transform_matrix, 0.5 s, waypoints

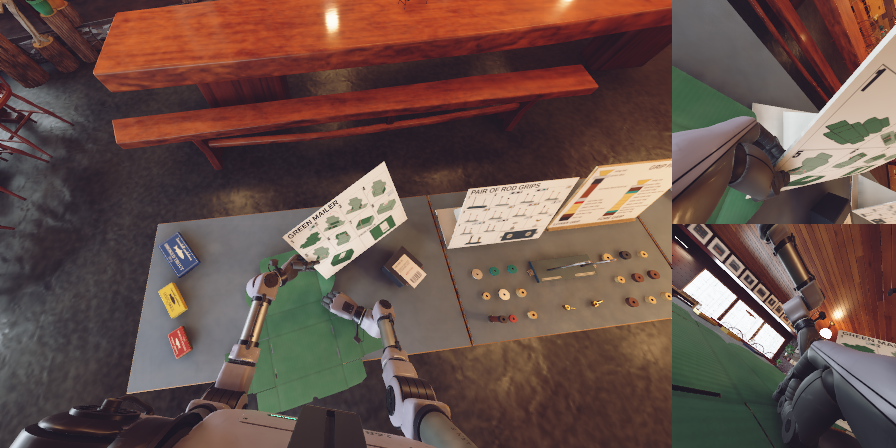R 250 61 810, 21 68 -70, 22 66 71, 0, tips 21 45 80, 20 48 125, 5 43 74, -11 40 66, -27 38 59. L 386 105 922, 25 -96 -15, -64 -28 71, 0, tips 11 -47 122, 21 -57 124, 5 -61 125, -12 -64 122, -30 -58 109. Base. Head 8 68. Camera 216 8 1766, 36 5 -93, 14 -99 0
right matrix: -0.951 0.222 0.214 0.250 0.308 0.664 0.681 0.061 0.010 0.714 -0.700 0.810; gripper: 0.000; thumb: 0.021 0.045 0.080; index: 0.020 0.048 0.125; middle: 0.005 0.043 0.074; ring: -0.011 0.040 0.066; little: -0.027 0.038 0.059
left matrix: 0.725 -0.643 0.246 0.386 0.081 -0.276 -0.958 0.105 0.684 0.714 -0.148 0.922; gripper: 0.000; thumb: 0.011 -0.047 0.122; index: 0.021 -0.057 0.124; middle: 0.005 -0.061 0.125; ring: -0.012 -0.064 0.122; little: -0.030 -0.058 0.109
base: 0.000 0.000 0.000
head: 0.140 1.194

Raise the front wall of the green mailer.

right matrix: -0.952 0.223 0.212 0.245 0.307 0.682 0.664 0.058 0.003 0.697 -0.717 0.798; thumb: 0.021 0.044 0.080; index: 0.018 0.021 0.110; middle: 0.005 0.043 0.075
left matrix: 0.769 -0.597 0.231 0.394 -0.013 -0.375 -0.927 0.092 0.640 0.709 -0.296 0.922; thumb: 0.022 -0.078 0.102; index: 0.020 -0.041 0.117; middle: 0.005 -0.052 0.121; ring: -0.011 -0.057 0.120; little: -0.030 -0.059 0.109
head: 0.137 1.194
